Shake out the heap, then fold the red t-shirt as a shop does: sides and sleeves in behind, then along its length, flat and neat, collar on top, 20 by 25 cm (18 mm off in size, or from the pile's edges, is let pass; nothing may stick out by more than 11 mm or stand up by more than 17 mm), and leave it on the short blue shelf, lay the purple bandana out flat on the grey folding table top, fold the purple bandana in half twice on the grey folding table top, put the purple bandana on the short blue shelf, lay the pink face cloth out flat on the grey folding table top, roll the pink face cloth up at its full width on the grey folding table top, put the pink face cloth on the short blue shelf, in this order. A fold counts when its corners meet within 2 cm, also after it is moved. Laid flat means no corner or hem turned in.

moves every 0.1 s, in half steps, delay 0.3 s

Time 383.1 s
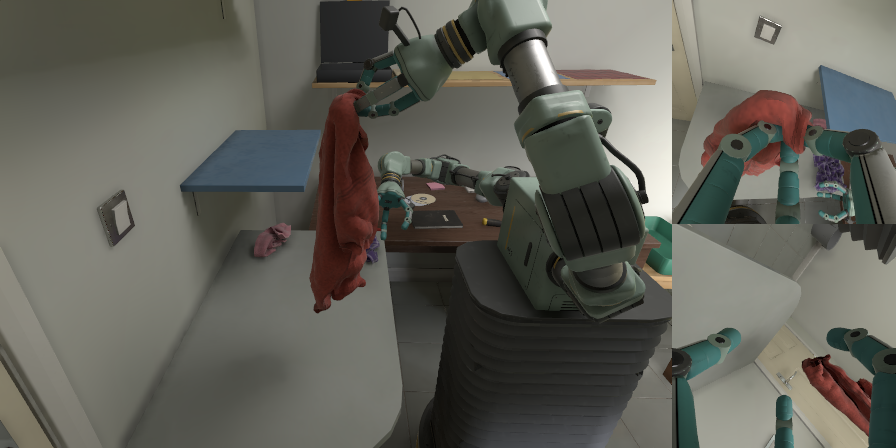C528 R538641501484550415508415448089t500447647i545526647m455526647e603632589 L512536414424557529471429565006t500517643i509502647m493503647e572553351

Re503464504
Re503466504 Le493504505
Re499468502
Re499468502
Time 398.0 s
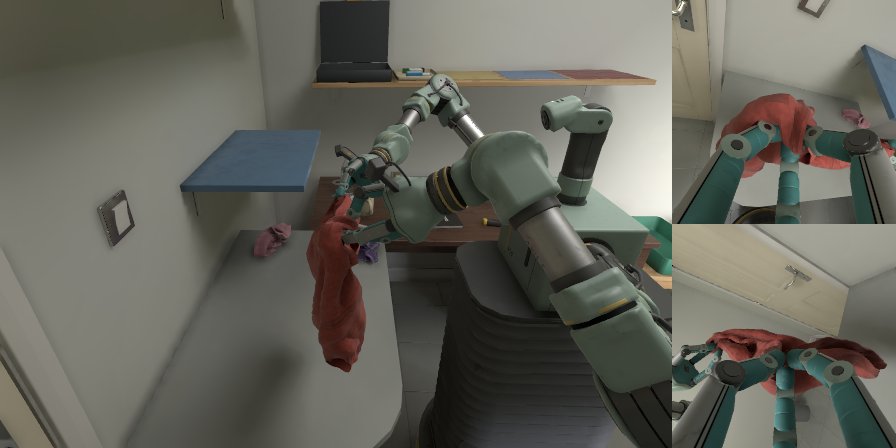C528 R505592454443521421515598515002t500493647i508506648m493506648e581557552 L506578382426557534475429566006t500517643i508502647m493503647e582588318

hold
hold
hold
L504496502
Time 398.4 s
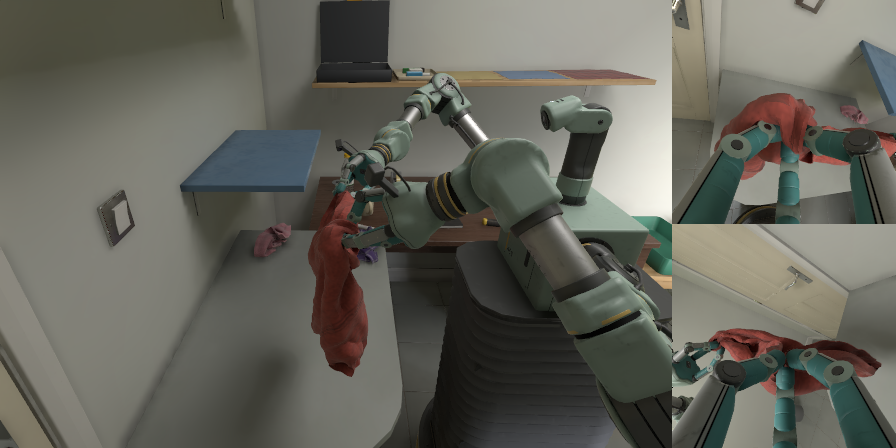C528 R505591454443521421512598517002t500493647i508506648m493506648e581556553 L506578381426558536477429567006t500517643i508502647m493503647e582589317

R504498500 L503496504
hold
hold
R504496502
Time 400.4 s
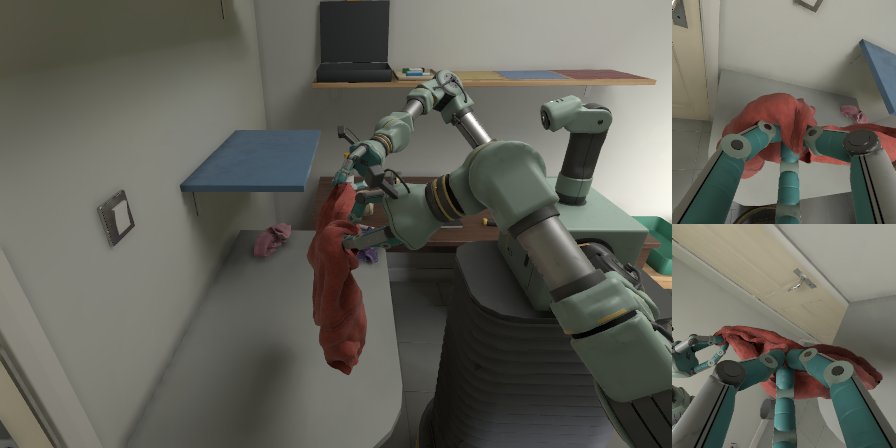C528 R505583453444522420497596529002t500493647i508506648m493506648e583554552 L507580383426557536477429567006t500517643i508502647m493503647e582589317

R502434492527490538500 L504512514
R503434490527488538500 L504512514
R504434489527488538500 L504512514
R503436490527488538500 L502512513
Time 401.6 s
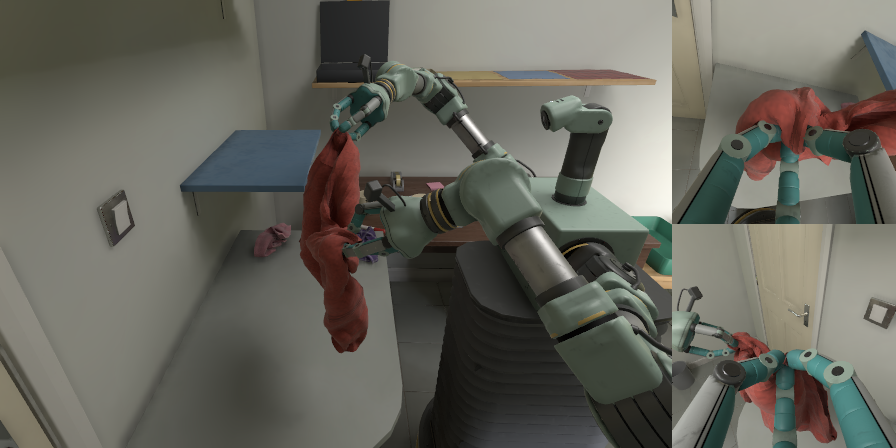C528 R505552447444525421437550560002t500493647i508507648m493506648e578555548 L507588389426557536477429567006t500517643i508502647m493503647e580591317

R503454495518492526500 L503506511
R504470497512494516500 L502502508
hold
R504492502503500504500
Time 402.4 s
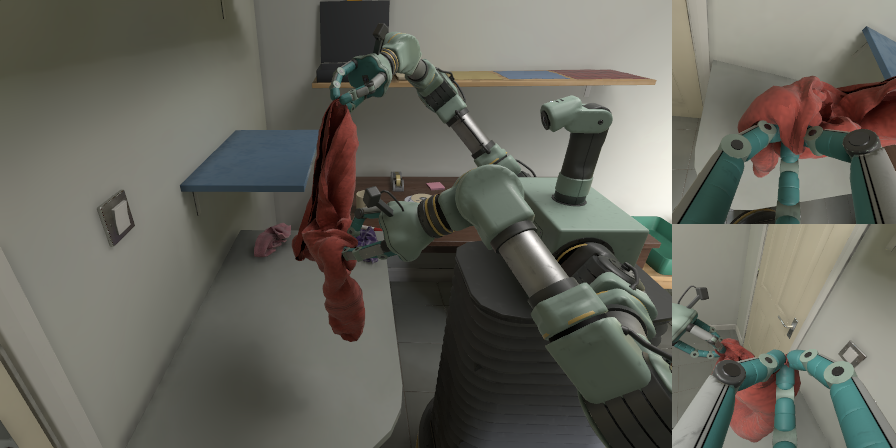C528 R505538444444527422423517561002t500493647i508507648m493506648e576552542 L507591392426558536477429567006t500517643i508502647m493503647e579592318

hold
R503498504
R502498505
hold
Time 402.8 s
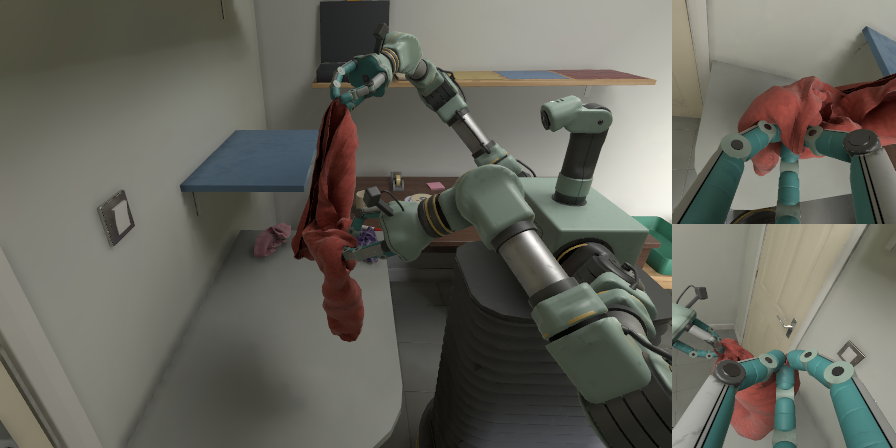C528 R505538444444527422423517561002t500493647i508507648m493506648e577552541 L507591392426558536477429567006t500517643i508502647m493503647e579592318

hold
hold
R504496502
Lt500488494i469511477m529510478
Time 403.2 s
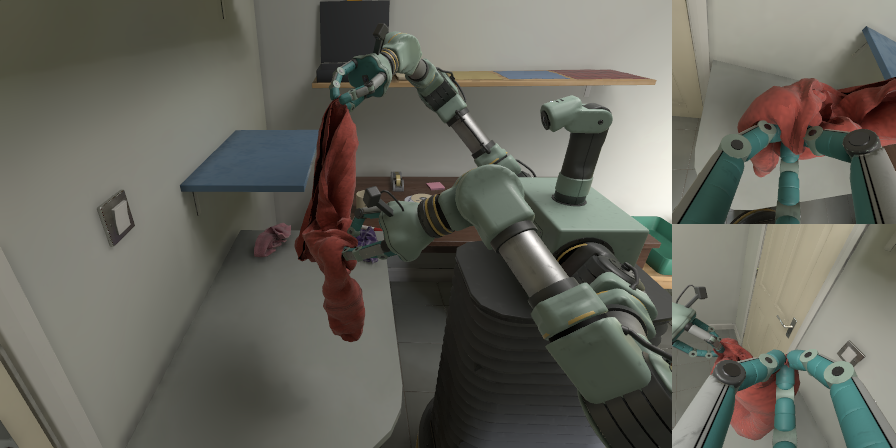C528 R505538444444527422423517561002t500493647i508507648m493506648e576552542 L507591392426558536477429567006t500517643i508502647m493503647e579592318

Lt500502499i491498492m508498492
Lt500518503i517483500m481482500
Lt500524504i523480500m473478500
Lt500521503i530479501m469478501
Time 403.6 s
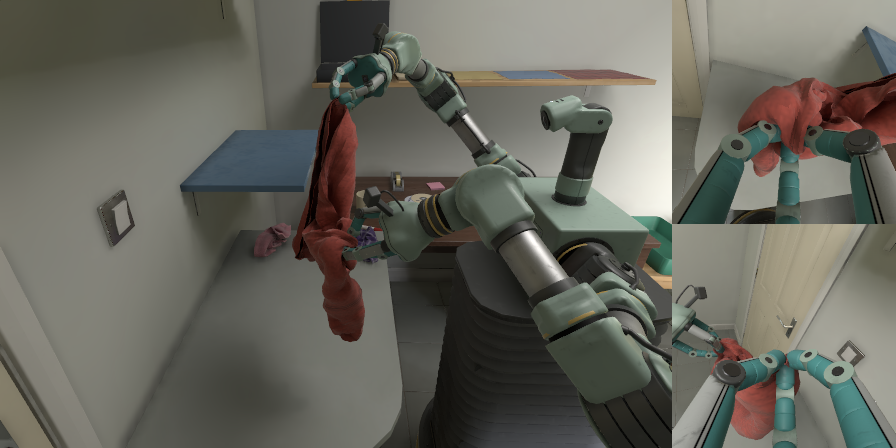C528 R505538444444527422423517561002t500493647i508507648m493506648e576552542 L507591392426558536477429567006t500517643i508502647m493503647e579592318

Lt500510501i518489500m482489500
Lt500503500i508495500m493496500
hold
hold
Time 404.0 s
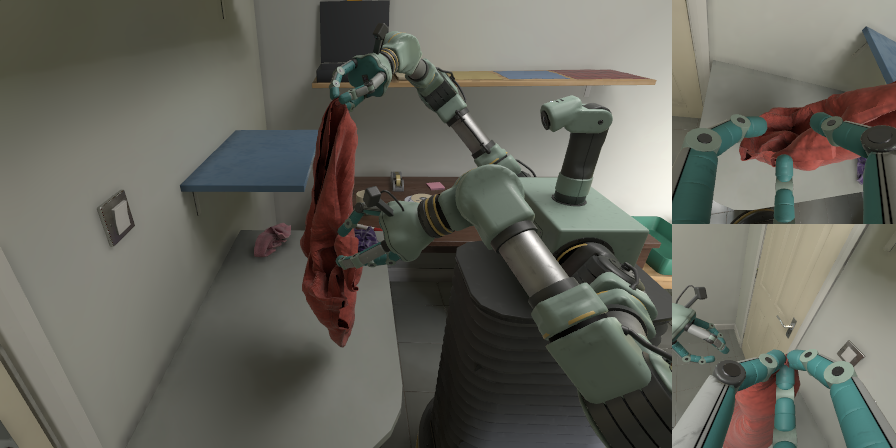C528 R505538444444527422423517561002t500493647i508507648m493506648e576552541 L507591392426557536477429567054t500539647i528484647m471483647e579592318

hold
Lm501500500
hold
hold
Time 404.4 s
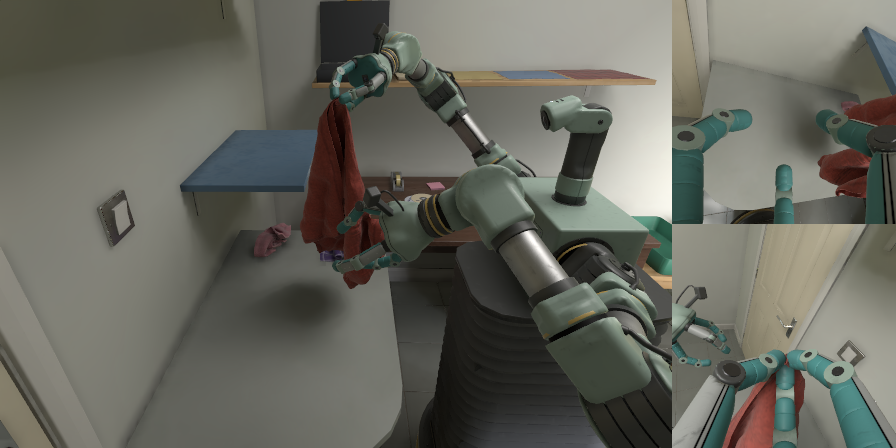C528 R505538444444527422423517561002t500493647i508507648m493506648e576552541 L507591392426557536477429567068t500542647i536479647m464479647e579592318

hold
hold
hold
hold
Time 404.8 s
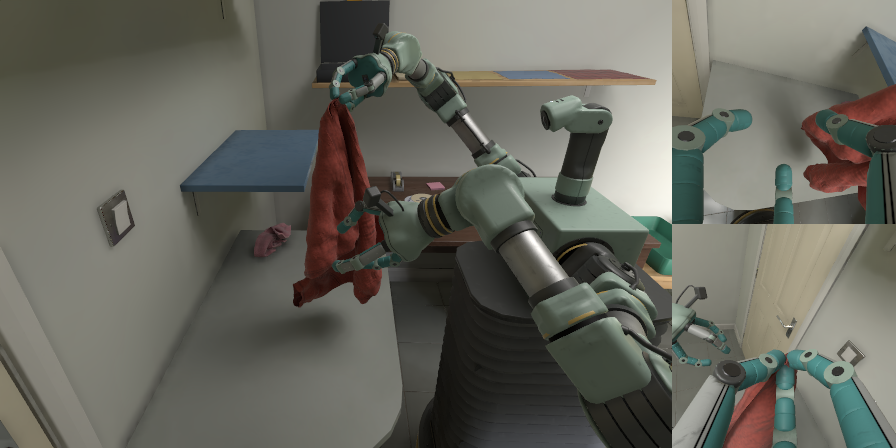C528 R505538444444527422423517561002t500493647i508507648m493506648e576552541 L507591392426557536477429567068t500542647i536479647m464479647e579592318

hold
L511494492
L521490482
L538486464
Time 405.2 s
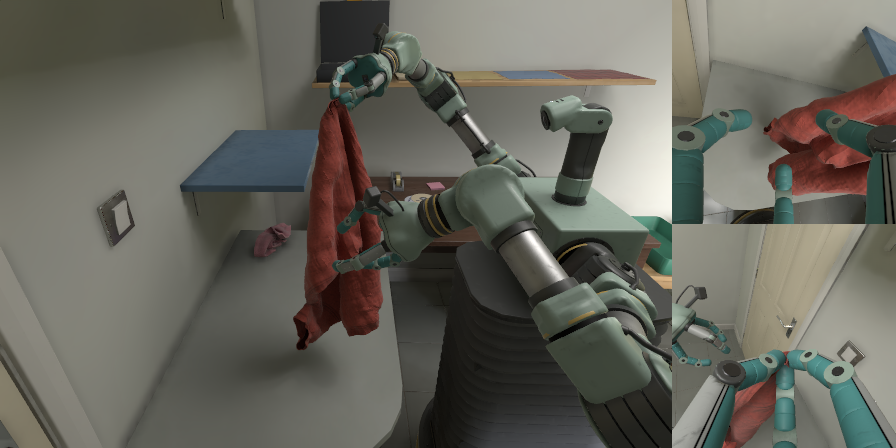C528 R505538444444527422423517561002t500493647i508507648m493506648e576552541 L507591392426557536477429567067t500542647i536479647m464479647e579592318

L550484454
L557488445
L557490447499502502500
L544494460493508508500
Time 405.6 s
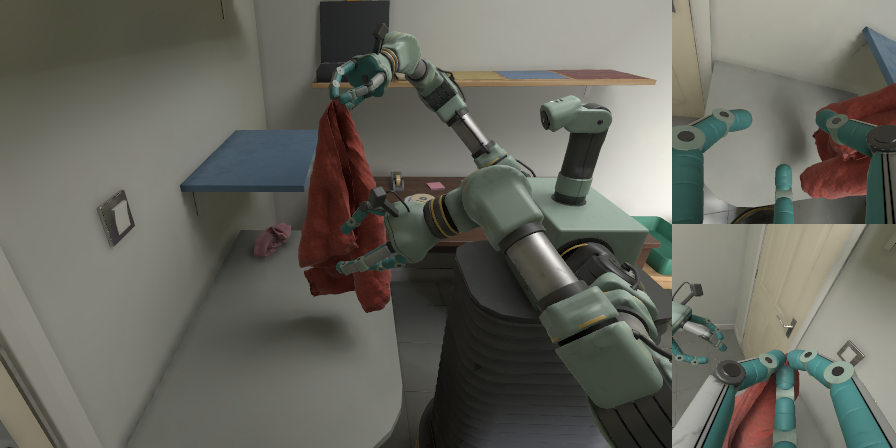C528 R504538444444527422423517561002t500493647i508507648m493506648e576552541 L509590389426557536477429567067t500542647i536479647m464479647e582593316

L529498477488516514500
L514500492485524519500
L506502497483528523500
L505502498483530523500
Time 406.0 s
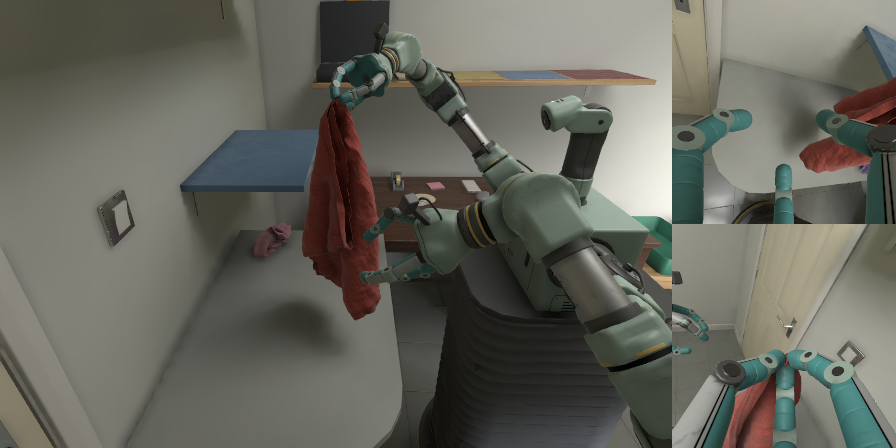C528 R505538444444527422423517561002t500493647i508507648m493506648e576552541 L518588380426557536479429567067t500542647i536479647m464479647e591596311

L506502497482528524500
L506502497482528524500
L506502497484528525500
L505504498484530525500
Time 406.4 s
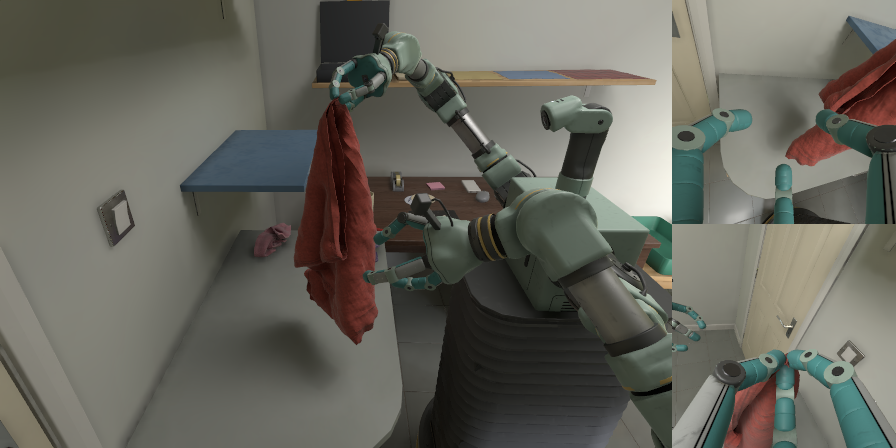C528 R505538444444527422423517561002t500493647i508507648m493506648e576552542 L519589379425552541495434575067t500542647i536479647m464479647e596601308

L504504497484530525500
L504506497482528524500
L504506497483528523500
L505508498483528523500
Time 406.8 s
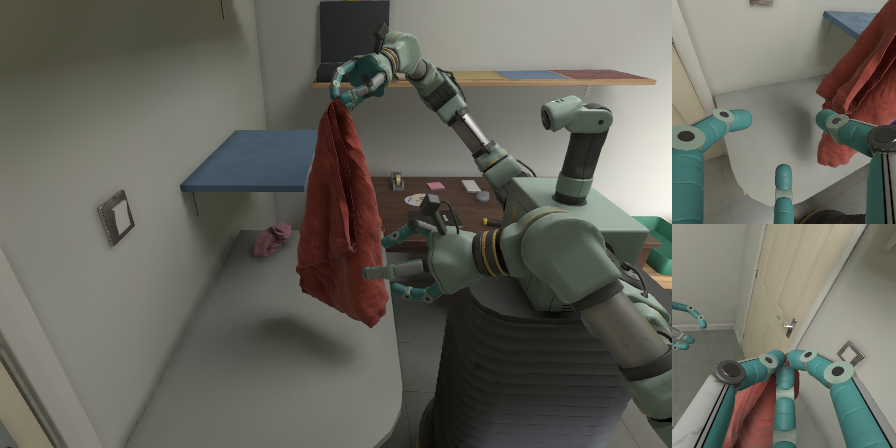C528 R505538444444527422423517561002t500493647i508507648m493506648e576552542 L520590378426545550520443580067t500542647i536479647m464479647e601605306

L505506498483528523500
L505508498482530524500
L504508497482530524500
L503508499484530525500
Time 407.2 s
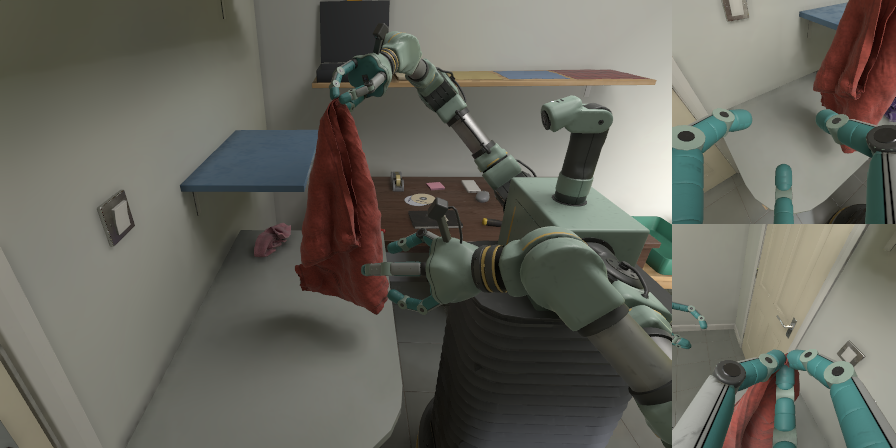C528 R505538444444527422423517561002t500493647i508507648m493506648e576552542 L520591377429540558540456580067t500542647i536479647m464479647e605608305

L503508499484528525500
L503508499484528525500
L504508497482528524500
L503508499482528524500
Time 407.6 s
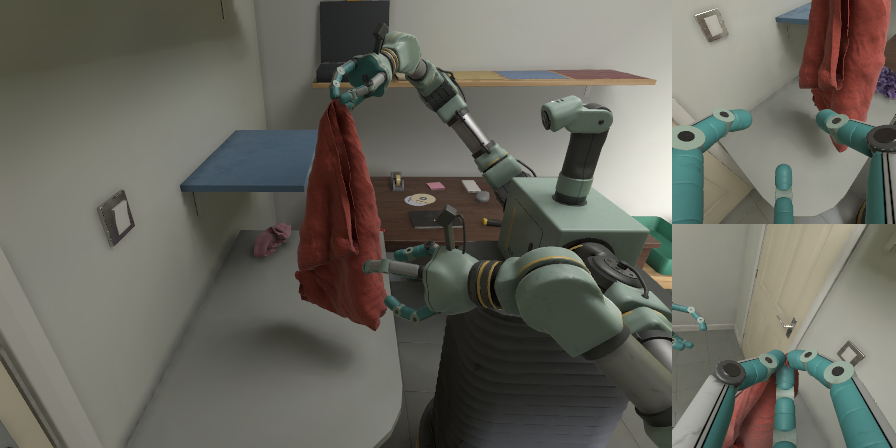C528 R505538444444527422423517561002t500493647i508507648m493506648e576552542 L521593377434537565557469576067t500542647i536479647m464479647e608610304

L503508499483528523500
L504506502484524521500
L504504502489520517500
hold
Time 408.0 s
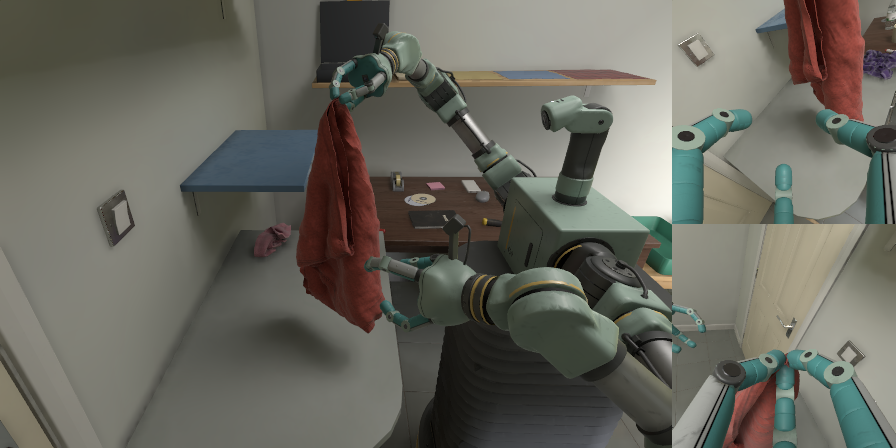C528 R505538444444527422423517561002t500493647i508507648m493506648e576552542 L521594377440534572572485568067t500542647i536479647m464479647e609611304

L504498502497506505500
hold
hold
hold
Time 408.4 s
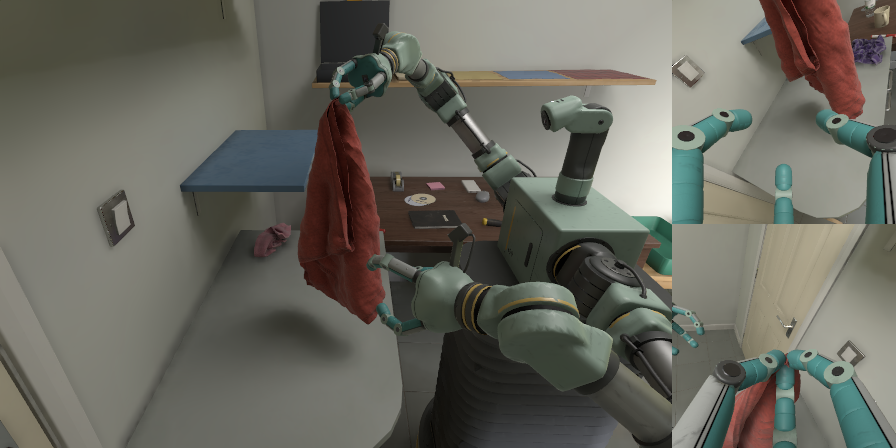C528 R505538444444527422423517561002t500493647i508507648m493506648e576552542 L521596377446534577582499557067t500542647i536479647m464479647e608611304

hold
hold
hold
hold
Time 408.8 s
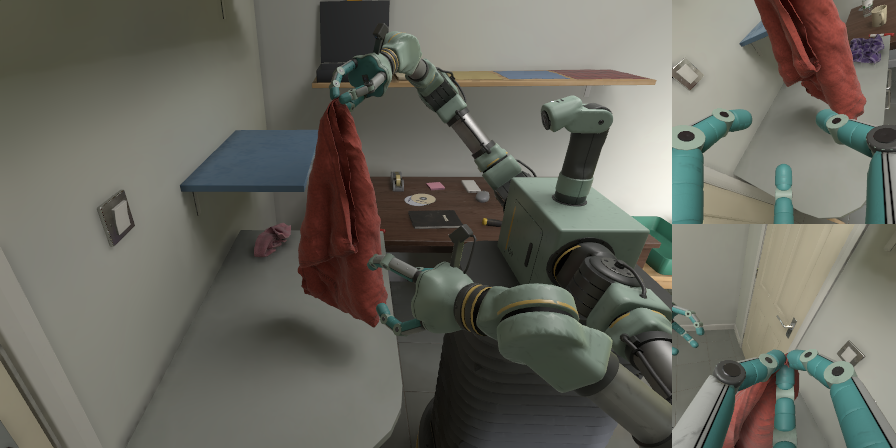C528 R505538444444527422423517561002t500493647i508507648m493506648e576552542 L522596377447534578583500556067t500542647i536479647m464479647e608611304

hold
hold
hold
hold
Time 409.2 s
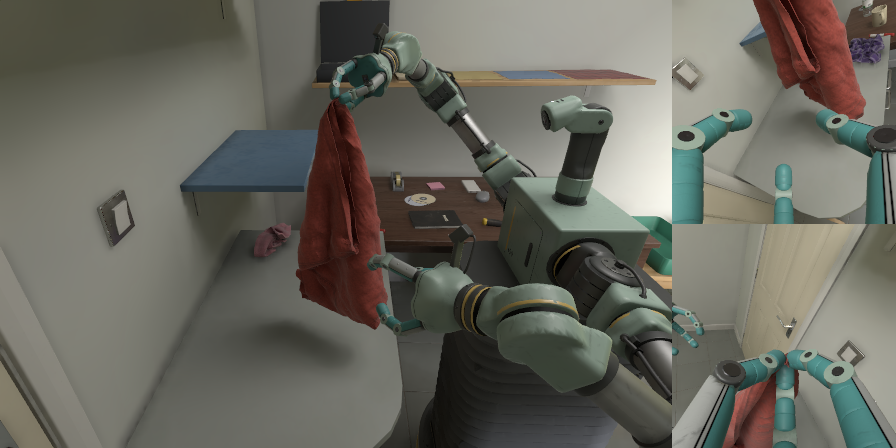C528 R505538444444527422423517561002t500493647i508507648m493506648e576552542 L522596377447534578583500556067t500542647i536479647m464479647e608611304

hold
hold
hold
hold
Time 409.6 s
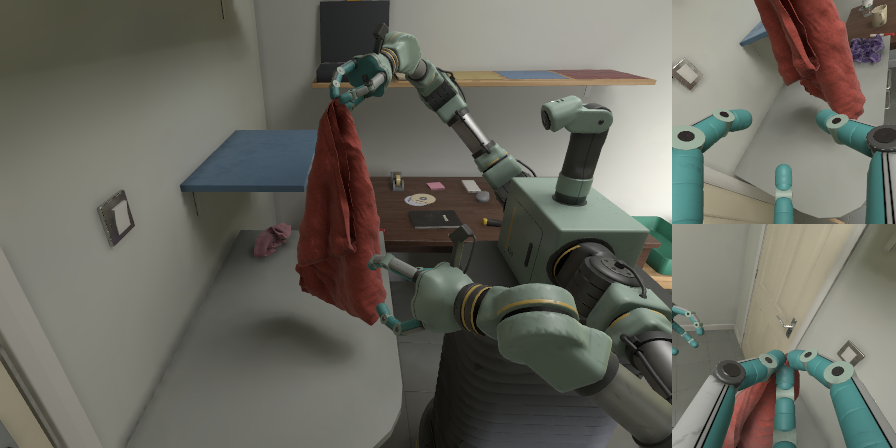C528 R505538444444527422423517561002t500493647i508507648m493506648e576552542 L522596377447534578583500556067t500542647i536479647m464479647e608611304

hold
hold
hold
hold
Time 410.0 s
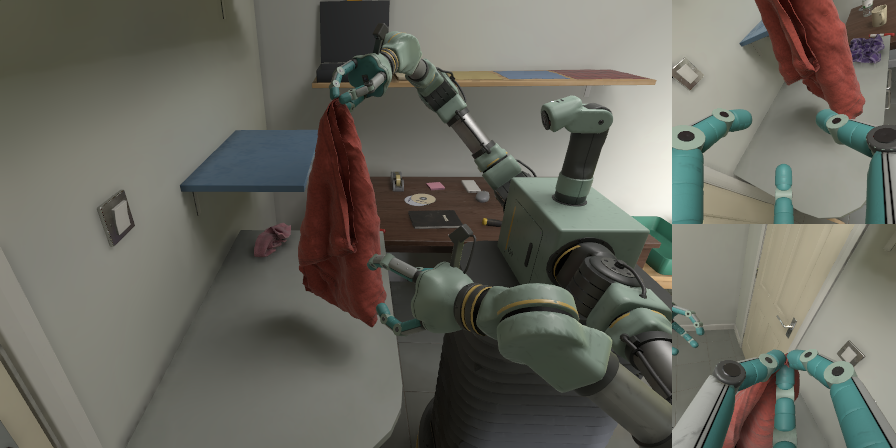C528 R505538444444527422423517561002t500493647i508507648m493506648e576552542 L522596377447534578583500557067t500542647i536479647m464479647e608611304

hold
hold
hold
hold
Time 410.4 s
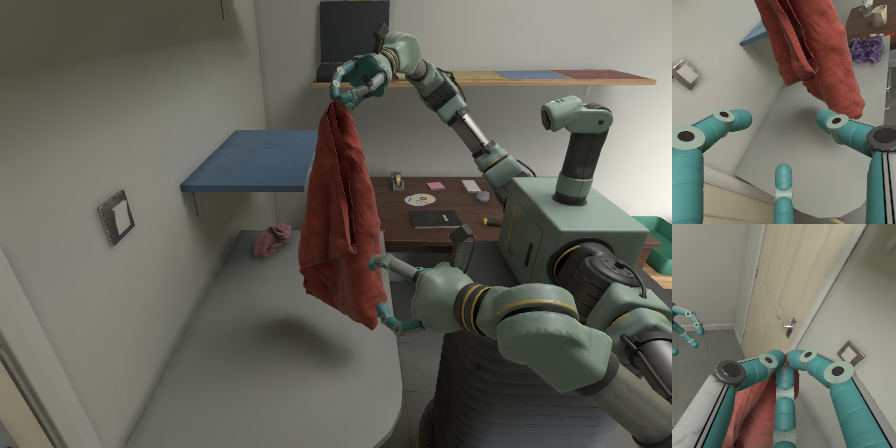C528 R505538444444527422423517561002t500493647i508507648m493506648e576552542 L522596377447534578583500557067t500542647i536479647m464479647e608611304

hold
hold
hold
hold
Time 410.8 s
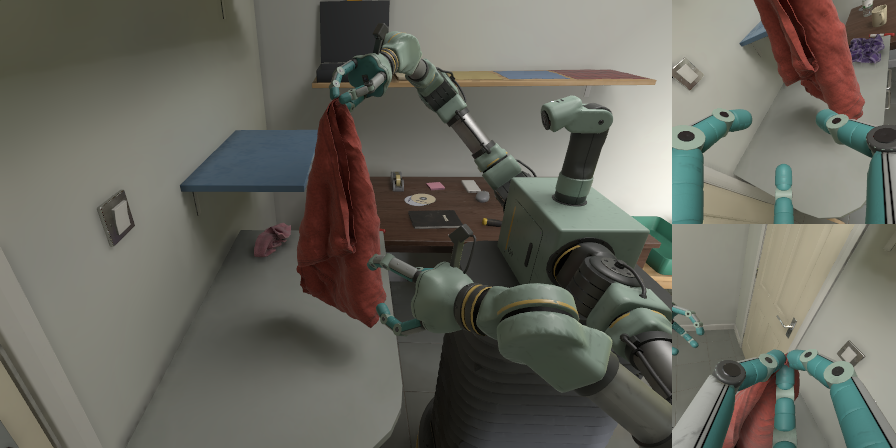C528 R505538444444527422423517561002t500493647i508507648m493506648e576552542 L522596377447534578583500557067t500542647i536479647m464479647e608611304

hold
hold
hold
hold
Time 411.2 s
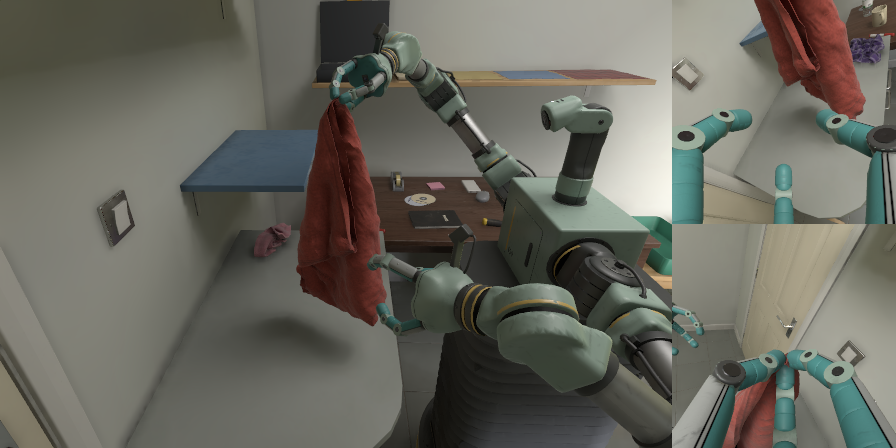C528 R505538444444527422423517561002t500493647i508507648m493506648e576552542 L522596377447534578583500557067t500542647i536479647m464479647e608611304

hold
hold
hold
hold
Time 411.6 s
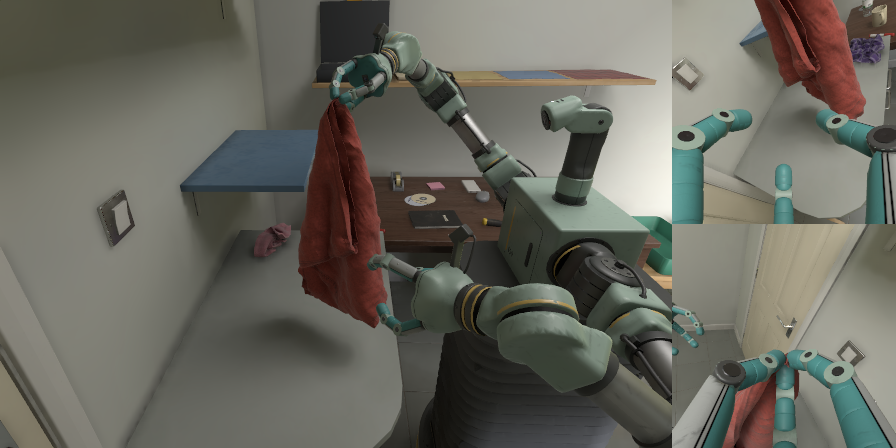C528 R505538444444527422423517561002t500493647i508507648m493506648e576552542 L522596377447534578583500557067t500542647i536479647m464479647e608611304

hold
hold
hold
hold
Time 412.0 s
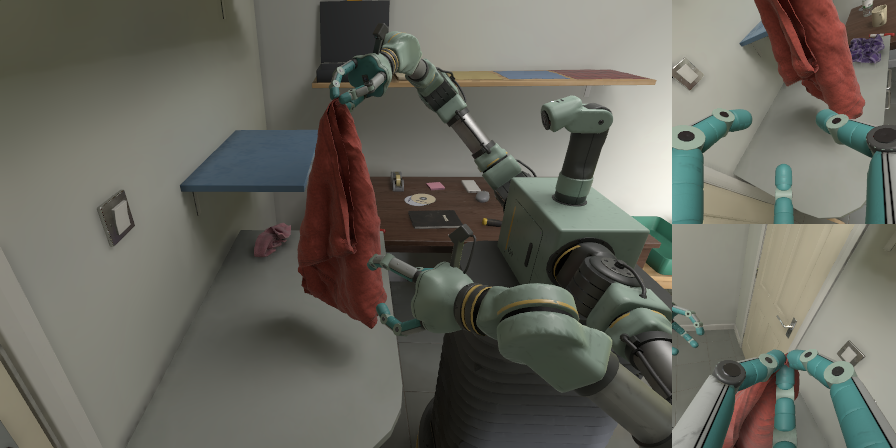C528 R505538444444527422423517561002t500493647i508507648m493506648e576552542 L522596377447534578583500557067t500542647i536479647m464479647e608611304

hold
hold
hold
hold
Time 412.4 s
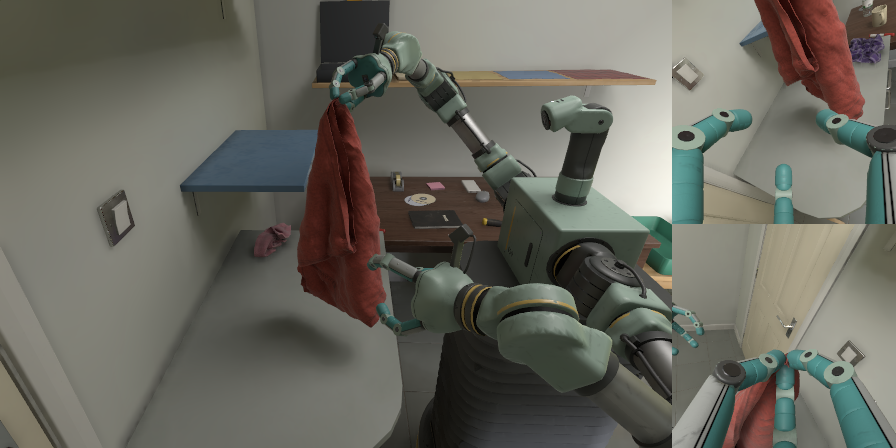C528 R505538444444527422423517561002t500493647i508507648m493506648e576552542 L522596377447534578583500557067t500542647i536479647m464479647e608611304

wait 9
Re495502497 Le490508501
hold
hold
Le488510500
hold
Re495506497 Le486514501
hold
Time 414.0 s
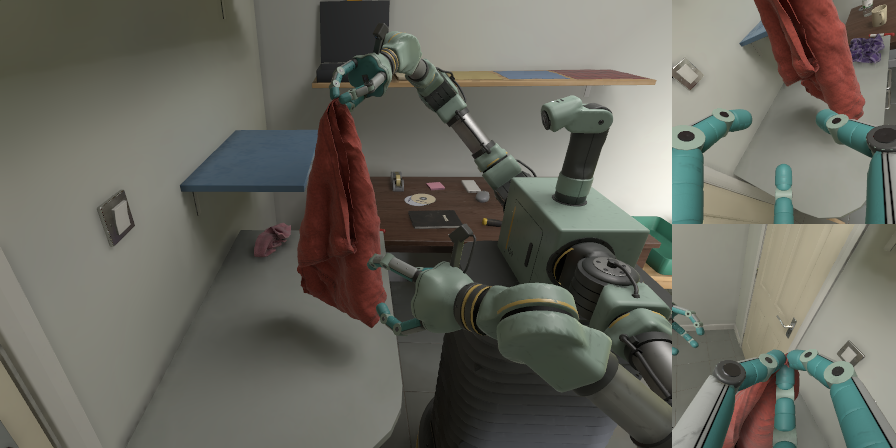C528 R505538444444527422423517561002t500493647i508507648m493506648e576552542 L522596377447534578583500556067t500542647i536479647m464479647e607612304

Le482516504
hold
Le477522504
Re496502500 Le477528505
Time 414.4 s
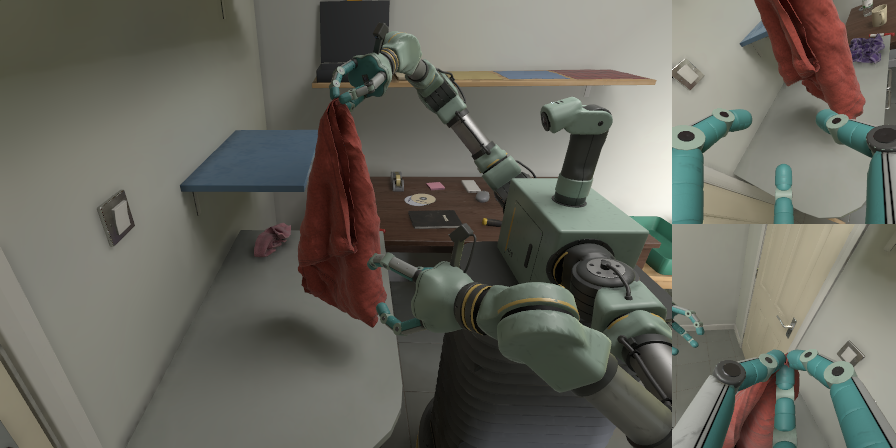C528 R505538444444527422423517561002t500493647i508507648m493506648e576553541 L522596377447534578583500556067t500542647i536479647m464479647e606613304

Le467538510
Lt500496500i496502500m503502500e466546509
L502502505504500502500t500494499i493504499m506504499
L501506510509502505500t500497500i497502500m502502500e499526502
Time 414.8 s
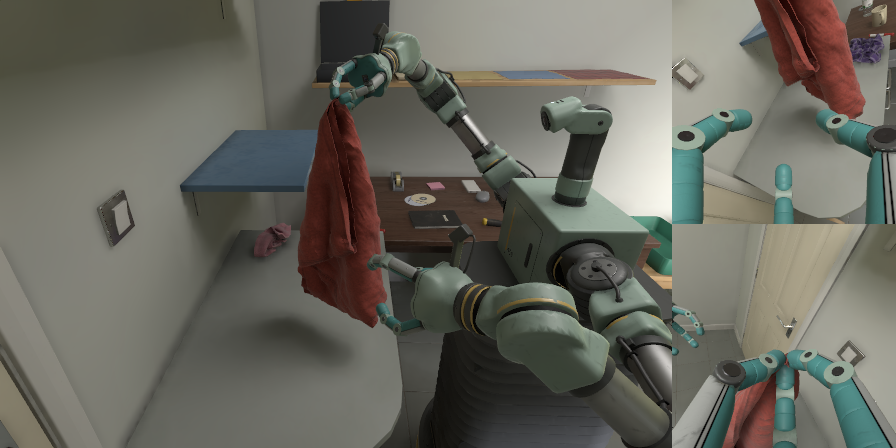C528 R505538444444527422423517561002t500493647i508507648m493506648e576553541 L522596377447534578583500556067t500542647i536479647m464479647e605615305

L502512522515504510500t500494498i493504498m507504498e512526500
L502516526522506514500t500501500i501500500m499500500e511546501
L502518530525506516500
L500520530527508517500i503498501
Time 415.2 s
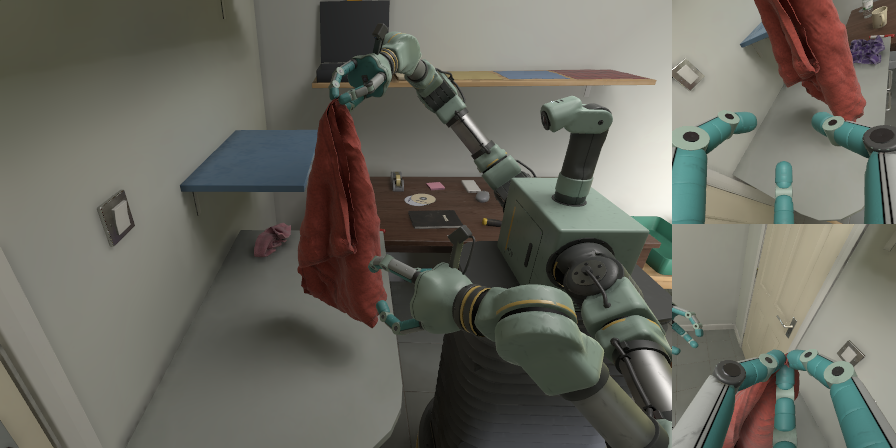C528 R504538444444527422423517561002t500493647i508507648m493506648e576553542 L521596377447532578583500556058t500537646i531482646m468482646e602621305

L500520530527506517500
L500520530527506517500
L502520530528506515500
L502520530528508515500
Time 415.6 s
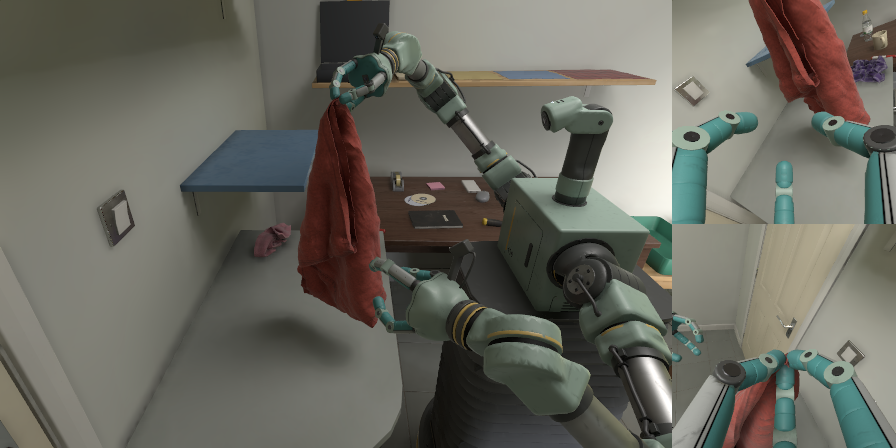C528 R505538444443527422423517561002t500493647i508507648m493506648e576553542 L521599382448517584585499553058t500538646i532482646m468482646e603630306

L501522532527508517500
L499520531525506516500
L499518527522506514500
L500512521518504510500
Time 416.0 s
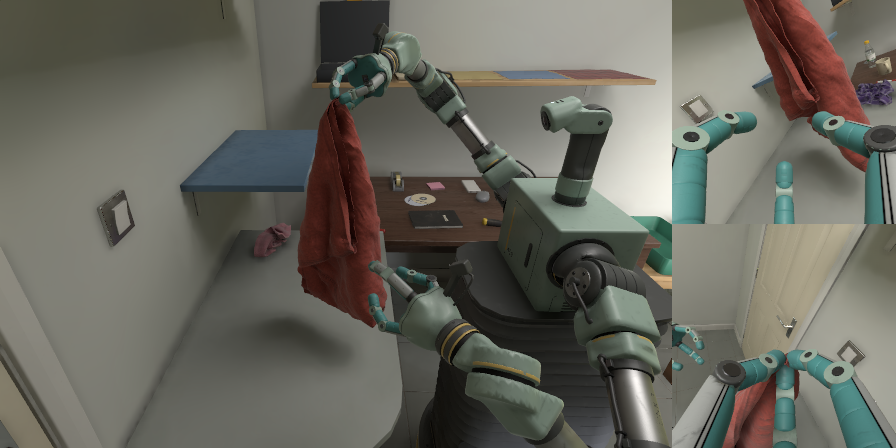C528 R505538444444527422423517561002t500493647i508507648m493506648e576553541 L521602386450498587587499550059t500538646i532481647m467482646e600647312

hold
L502500508
hold
hold
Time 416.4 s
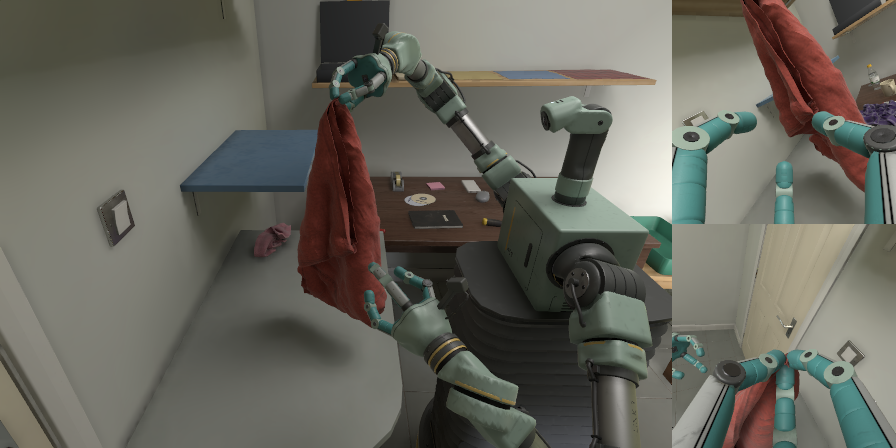C528 R505538444444527422423517561002t500493647i508507648m493506648e576553541 L520605391454482587588500547059t500538646i532481647m467482646e597661319

hold
R501498503500502500500 L498498508497500501500t500496500i496502500m503501500
R496498503500506500500 L490500515494498499500i496503500m504502500
R490498501500512500500 L478500527491496495500t500496500i496503500
R486498501499518502500 L469502536486496492500t500496500i497502500m504502500
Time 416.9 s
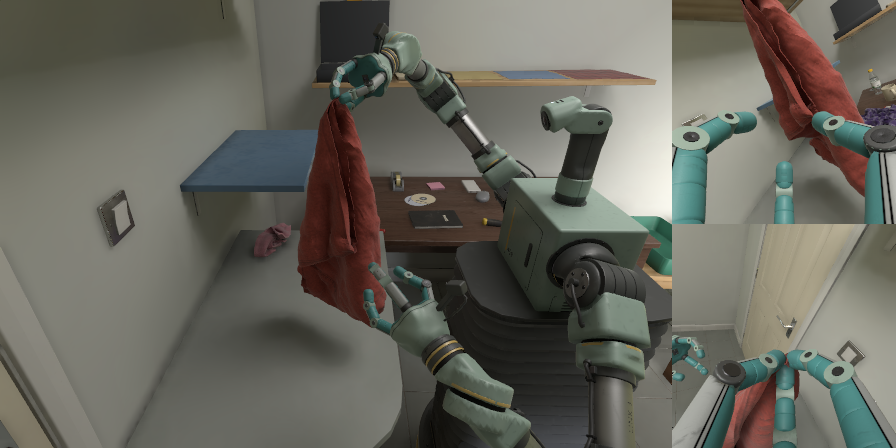C528 R505538444444527422423517561002t500493647i508507648m493506648e576553541 L520606392454480587589499546059t500538646i532481647m467482646e597663321

R487498500500520500500e522468480 L466502541484494491500t500500501i499500500m500500501
R486498501500522500500 L465504540484494491500t500495499i492504498m507504499
R486496501500522500500 L465502540484494491500t500498500i499501500m502501500
R483496502499522502500 L465504543484494491500t500494498i494504498m506503498
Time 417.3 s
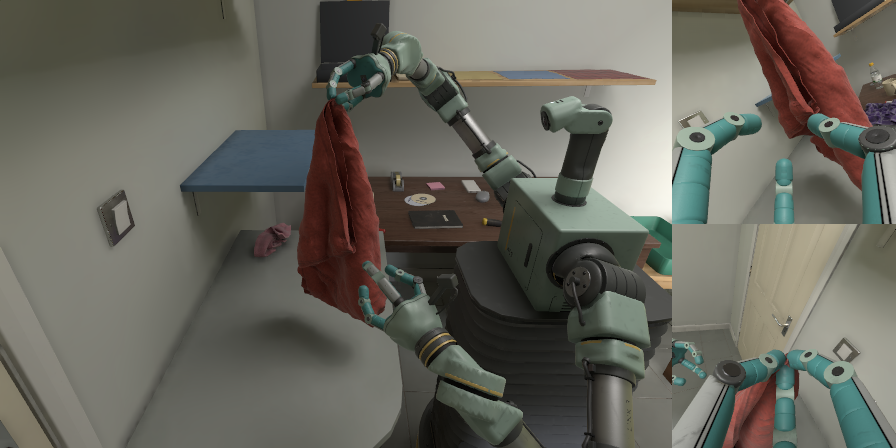C528 R503538444439527425426517566002t500493647i508507648m493506648e577551540 L517606395453485587588500548049t500533646i528484647m471484646e594659319

R484498500499522502500 L464502542482494490500t500500501i502499501m499499501
R483498502500522500500 L464502542482494490500t500501501
R484498500500522500500 L464502542483494489500
R484496500500522500500 L465502543485494490500
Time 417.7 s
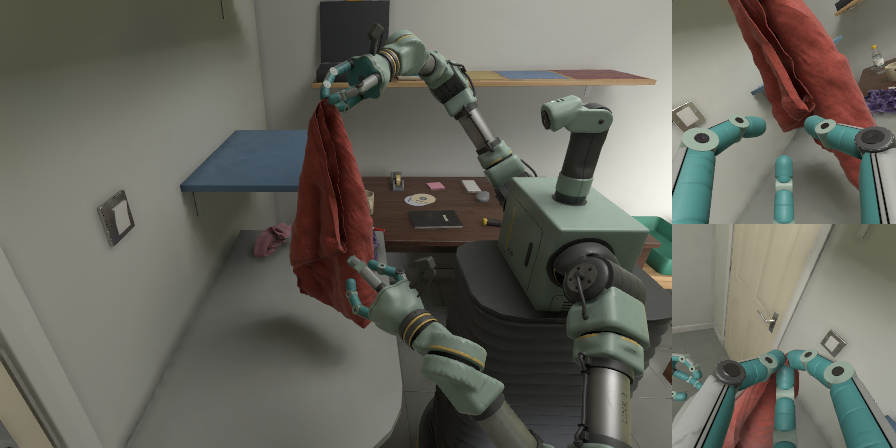C528 R499538444430526433435517574002t500493647i508507648m493506648e582545536 L510608402450495586586500550041t500529646i524486646m475486646e587651318

R484496500500522500500 L465502543484494491500
R486496501500522500500 L466502541484494491500
R487498502500518500500 L469502536486494492500
R492498502499514502500 L477500529489496494500
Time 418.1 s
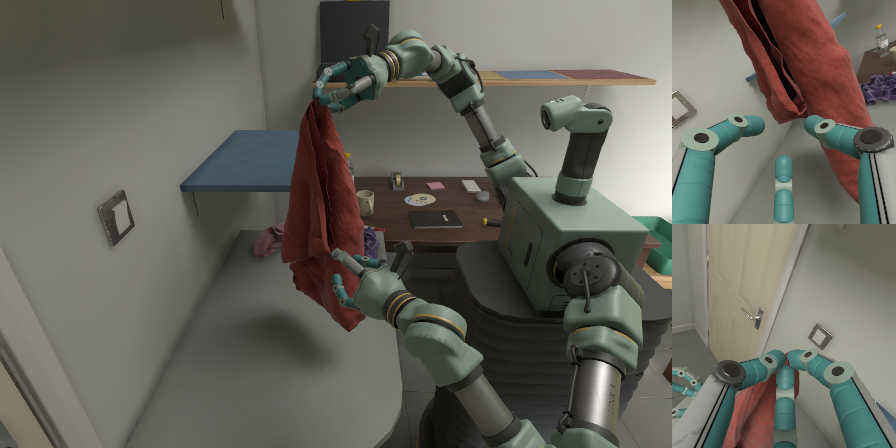C528 R496538444423526442445517582002t500493647i508507648m493506648e585540531 L504609409447506585585500553043t500530647i525485647m474485647e578645320

R496496503 L488498518
R501496503
R503496504500502500500
hold
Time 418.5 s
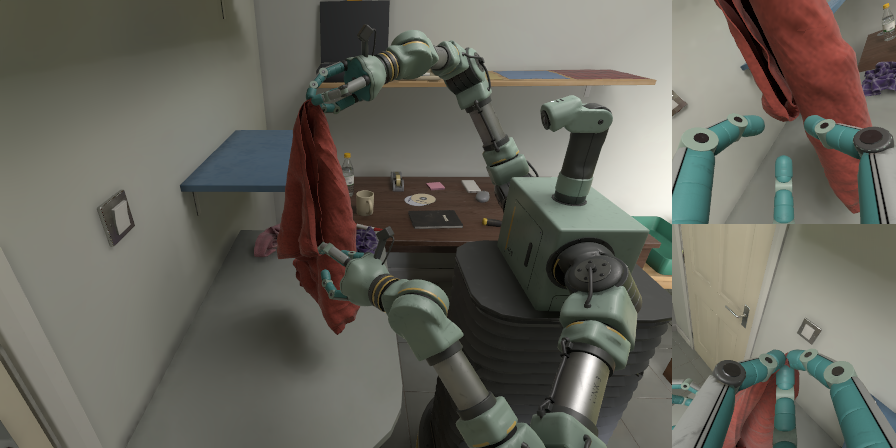C528 R493538444417527451454517587002t500493647i508507648m493506648e588537525 L498610414445516582583500556044t500530647i525485647m474485647e570641324

R504498502
hold
hold
hold
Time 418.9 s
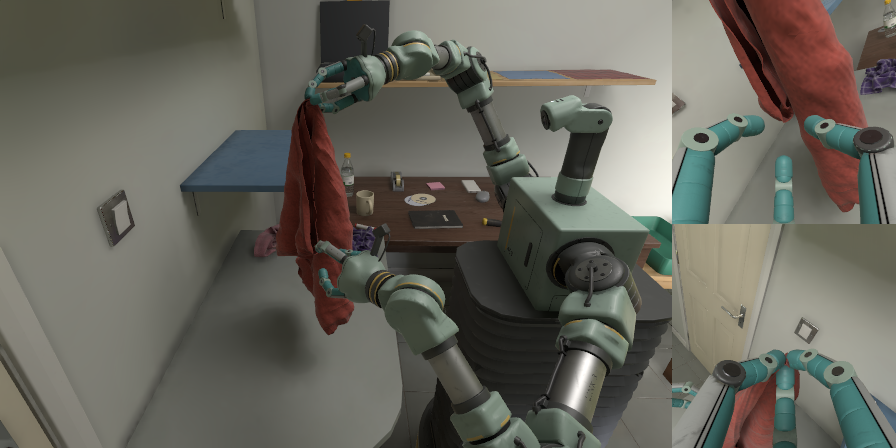C528 R492538444416526453456517588002t500493647i508507648m493506648e589537524 L497610415445517582583500556044t500530647i525485647m474485647e569640325

hold
hold
hold
hold
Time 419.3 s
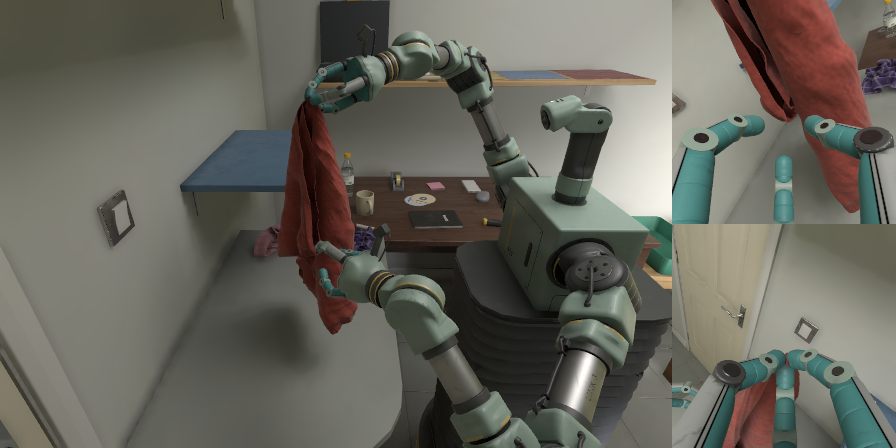C528 R492538444416526453456517588002t500493647i508507648m493506648e589537524 L497610415445517582583500556044t500530647i525485647m474485647e569640325

hold
hold
hold
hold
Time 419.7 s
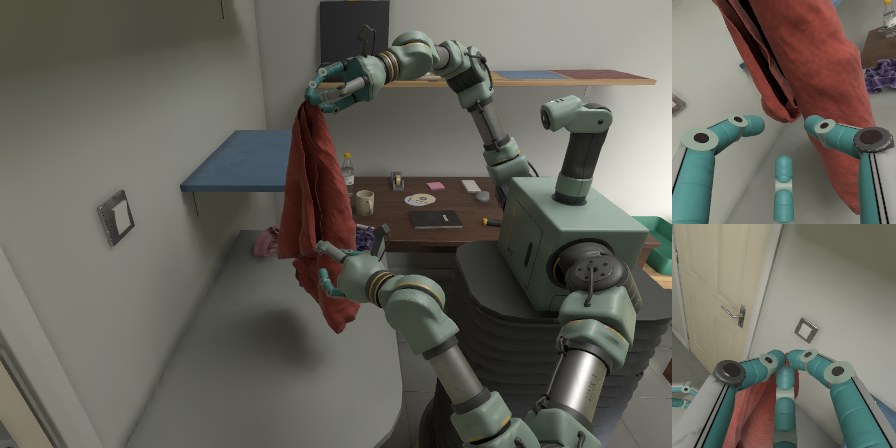C528 R492538444416526453456517588002t500493647i508507648m493506648e589537524 L497610415445517582583500556044t500530647i525485647m474485647e569640325

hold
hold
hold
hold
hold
